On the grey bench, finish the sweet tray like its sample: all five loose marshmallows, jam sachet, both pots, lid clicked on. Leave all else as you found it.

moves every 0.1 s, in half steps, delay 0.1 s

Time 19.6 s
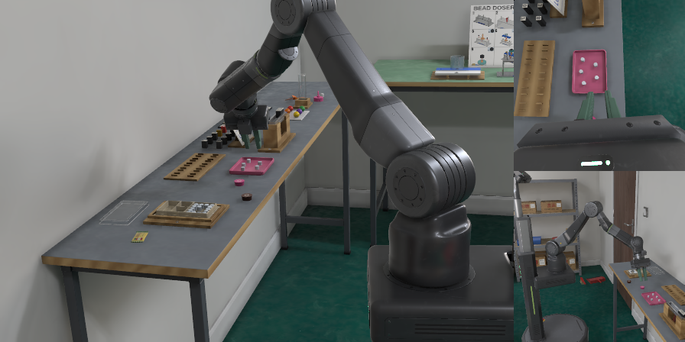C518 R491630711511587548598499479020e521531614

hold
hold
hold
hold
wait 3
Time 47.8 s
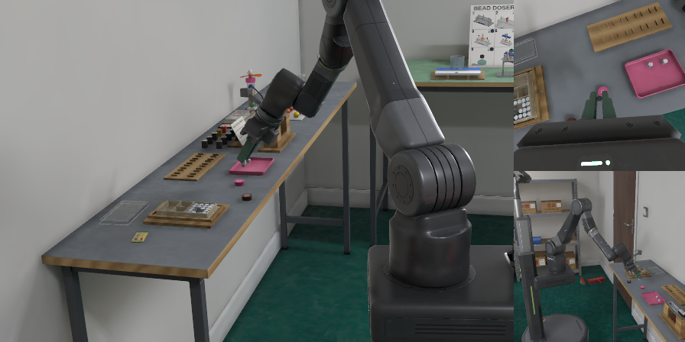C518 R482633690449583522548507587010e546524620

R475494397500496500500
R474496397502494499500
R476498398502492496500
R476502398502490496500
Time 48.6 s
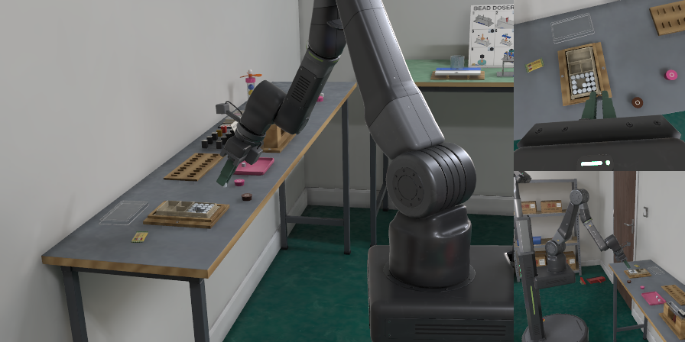C518 R471633646451585518538502592010e538511597

R479516444502492496500
R483520471502494496500
R487520492
R493512500
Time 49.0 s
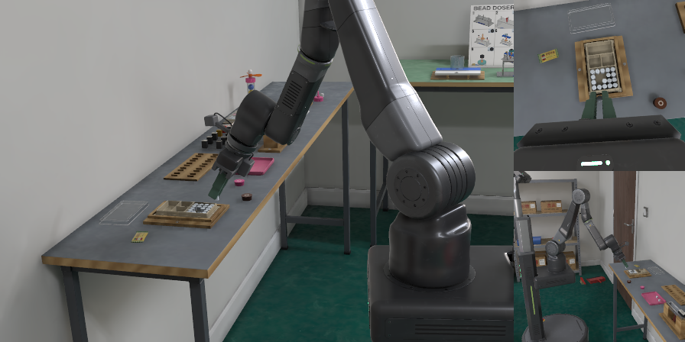C518 R467637637452586517533499594010e532511592

hold
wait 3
R502498499
hold
hold
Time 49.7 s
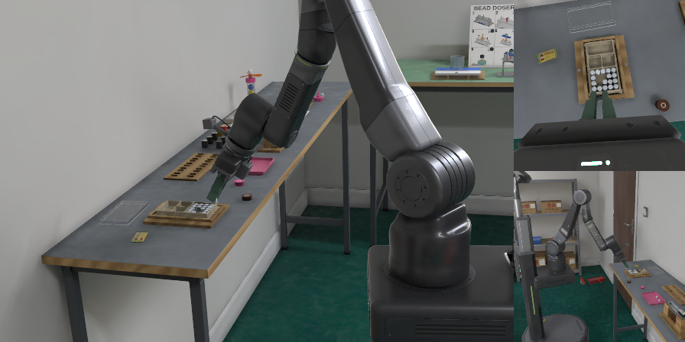C518 R466638637452586517533500594010e531512593

R484504506
R469510511
R463514513
R464514512
R477514506
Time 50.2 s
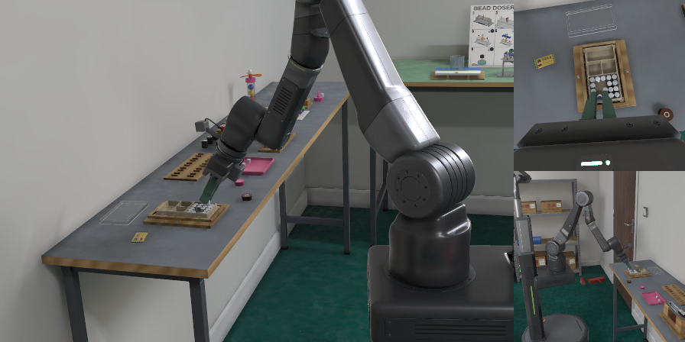C518 R460640639452586517533500594010e527515596

R491514501
R499512498
R502510499
R502506499
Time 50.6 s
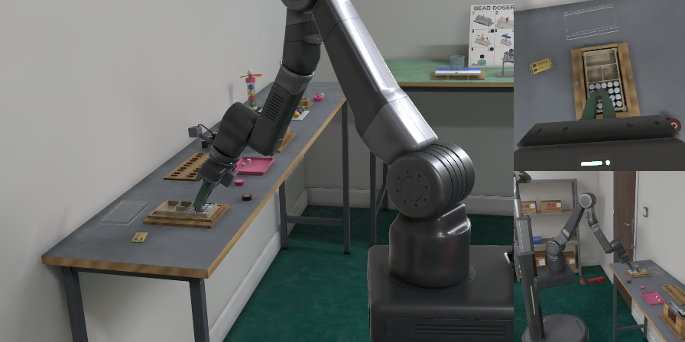C518 R457644640452586517533500594010e524518598

hold
hold
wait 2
R502498499500500500505
hold
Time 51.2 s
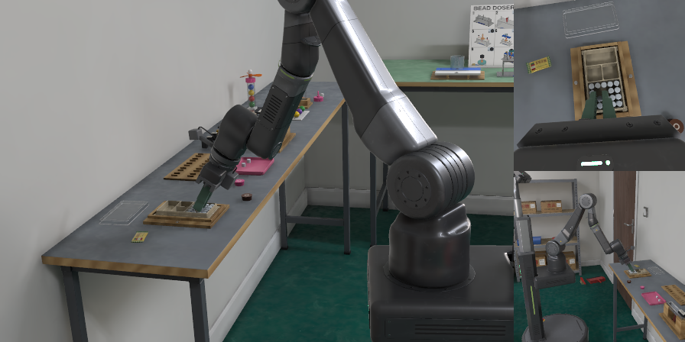C518 R457645640452586517533500594010e523518598

hold
hold
R501490497
R501478497
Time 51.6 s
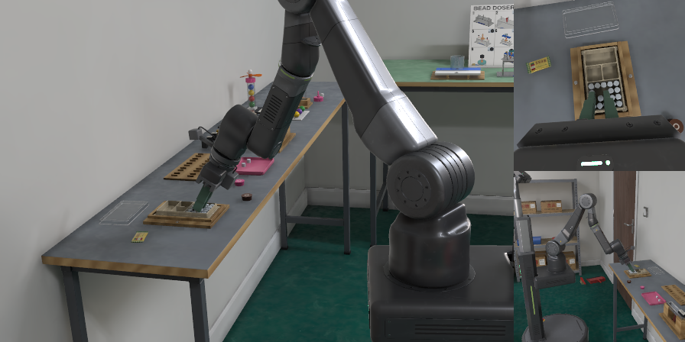C518 R457645640452586517533500594015e523518598

R506468508499502503500
R512464528498504504500
R521466553498506504500
R530474581497508507500
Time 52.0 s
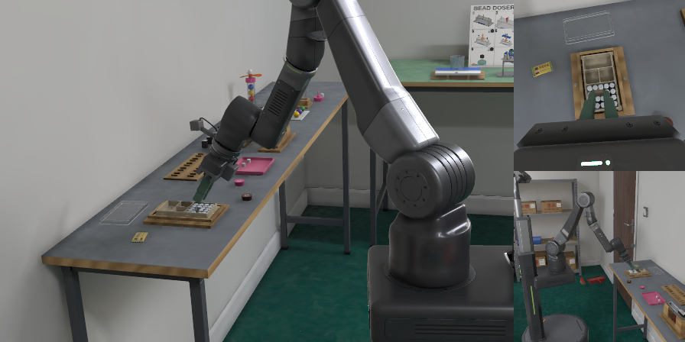C518 R458639643451586517534501594015e528516598

R534482595497510507500
R535484599496508505500
R535486599498508504500
R535490599499508503500
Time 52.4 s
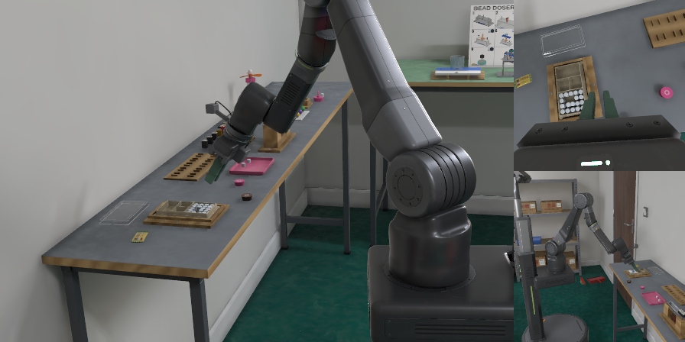C518 R465635663449584518540505591015e535518606

R534492598499506503500
R535494599500504500500
R535496599500504500500
R535500599502504499500
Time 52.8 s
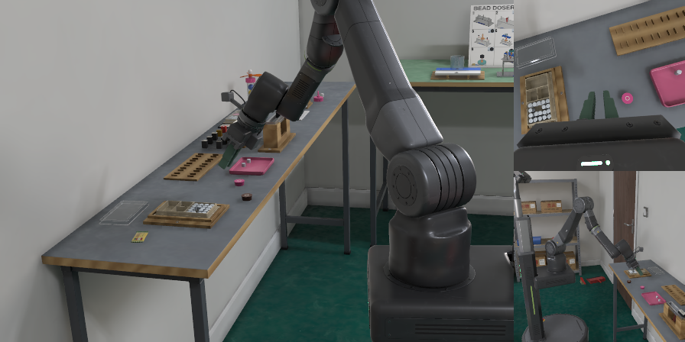C518 R472633685449584520544506589015e540524617

R535502599
R535504599502502496500
R534508598504502495500
R533510596504502495500
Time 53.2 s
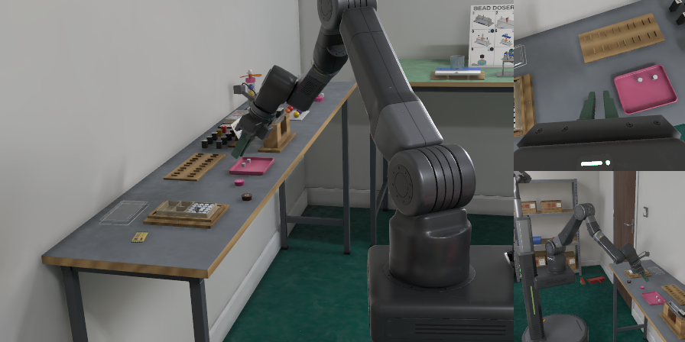C518 R480634708451584521546505589015e545533629

R527514588504502495500
R519518572504502495500
R507520546502500496500
R496522522
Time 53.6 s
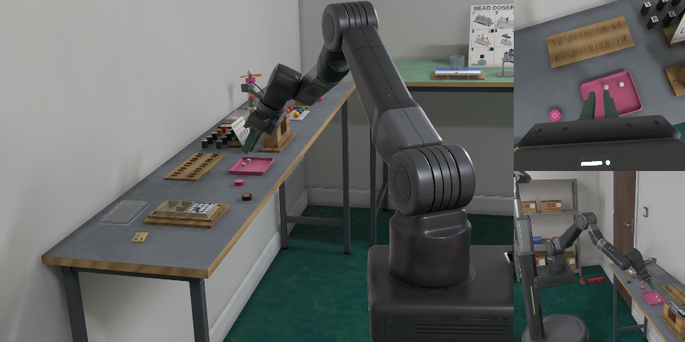C518 R486638727454586524547501588015e547546639

R493516507
R496506501
hold
hold
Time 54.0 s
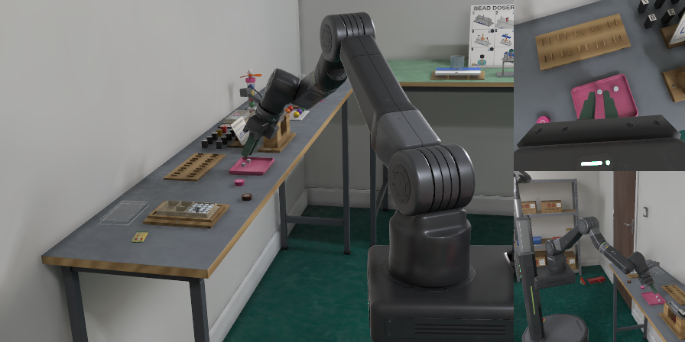C518 R485641730455586524547500588015e546550642

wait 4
R496508501500500500505
R489518505
R486522504
R488520503
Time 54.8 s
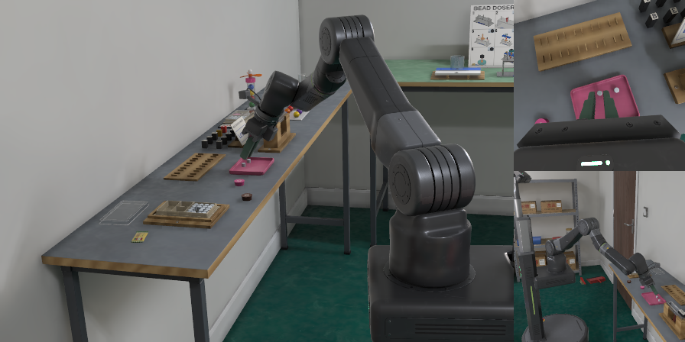C518 R483644731455586524547500588015e545553643

R492516503
R494510502
R497504499
hold
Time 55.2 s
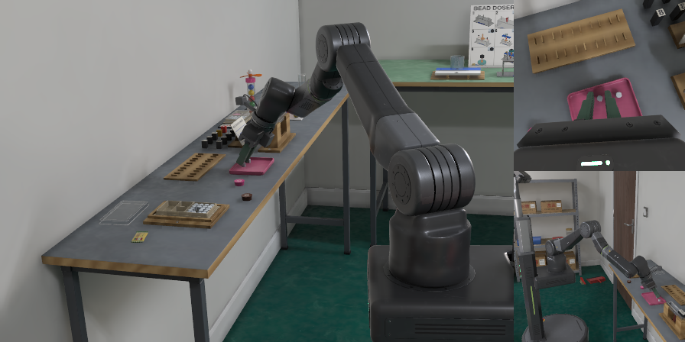C518 R481647732455586524547500588020e544556644

hold
hold
hold
R502498499500498500490
R502498499500496500500
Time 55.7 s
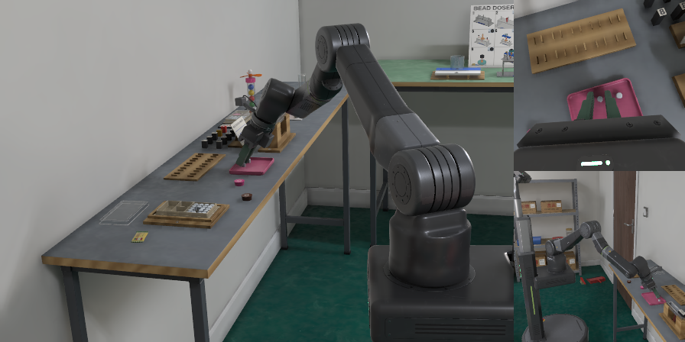C518 R481648732455586524547500588020e544557644

hold
hold
hold
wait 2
R501484497
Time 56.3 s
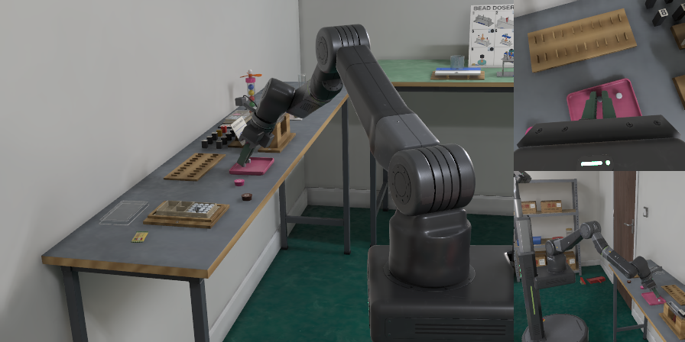C518 R481648732455586523545500589009e544557644

R501472494
R499464484501500502500
R497462466501498504500
R492462438497498507500
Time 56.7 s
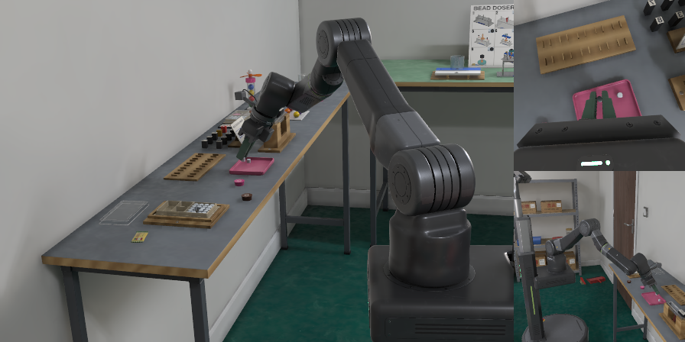C518 R481642730454586523545501589009e544553643

R490470413496500508500
R488476402494500506500
R488480400496498505500
R487482401498498504500
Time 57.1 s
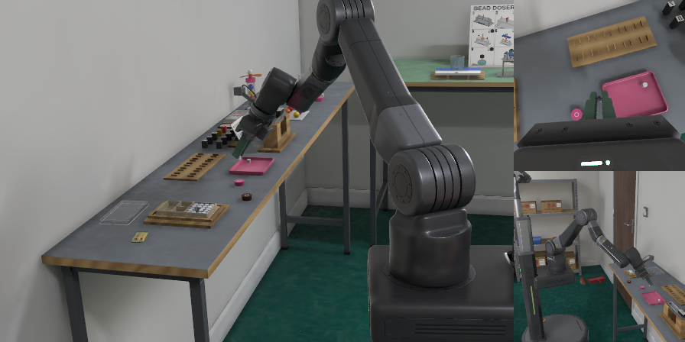C518 R478636712449584520545505589009e544539633

R488484400498500504500
R487486398498500504500
R487488398
R486490399500498500500
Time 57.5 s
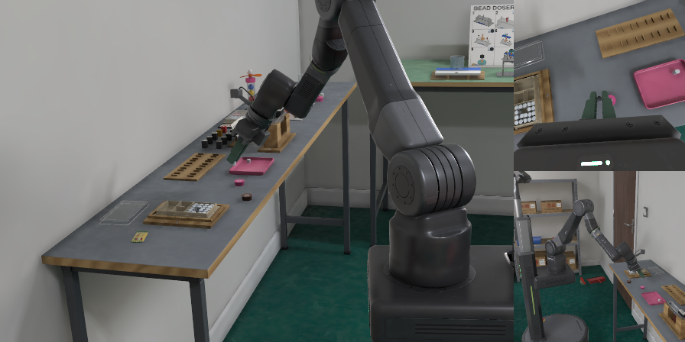C518 R475633690447583519544508589009e543526621

R486494399
R487496398501496497500
R487498398502494496500
R486500399502494496500
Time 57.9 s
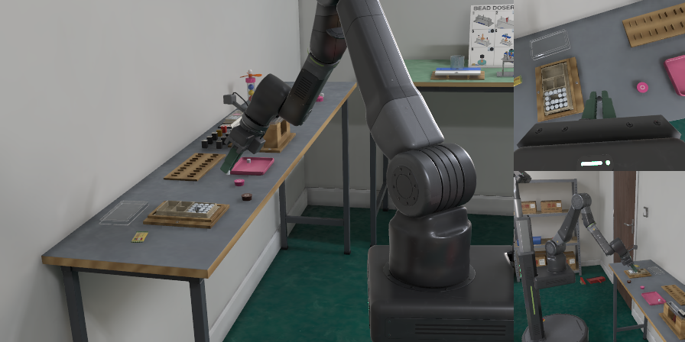C518 R472632668448583519542506590009e540517609

R487502401502494496500
R488504402503492493500
R487508405504490492500
R487512422503492493500
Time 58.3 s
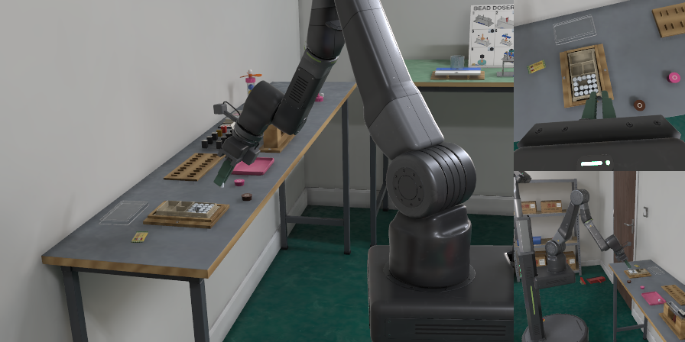C518 R469633646450585518537503593009e537512597

R487516444501494494500
R487518473501496497500
R488518493
R494512502
